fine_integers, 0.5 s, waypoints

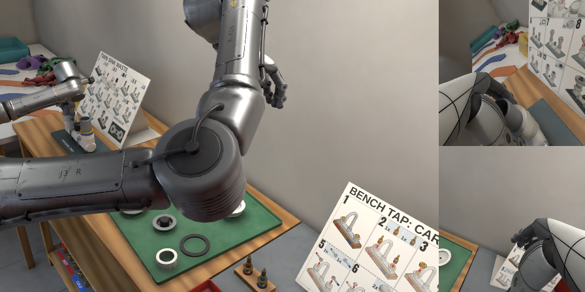R 667 -140 490, 0 0 -100, 100 0 0, 104, tips 9 -10 133, 25 112 135, 7 113 135, -11 113 131. L 406 747 110, 0 0 -100, 15 -99 0, 53, tips 13 -14 134, 25 -84 136, 7 -84 136, -11 -43 71. Base. Camera 239 -785 843, 42 75 -51, 88 -46 5
66708,-14043,48968,-22208,-22220,36,10370,876,-995,13308,2489,11223,13492,652,11267,13535,-1138,11306,13135,40576,74699,10965,-31320,-2320,-80,5321,1266,-1444,13397,2531,-8365,13583,663,-8405,13577,-1057,-4339,7094,0,0,0

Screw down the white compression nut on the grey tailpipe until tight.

66754,-14023,48939,-22206,-22217,23,10370,877,-993,13308,2491,11221,13493,655,11266,13535,-1140,11305,13136,40568,74745,10946,-30994,5024,-15,3441,1367,-3453,13099,2443,-7196,13410,652,-7343,13298,-1057,-4339,6844,-3,2,0
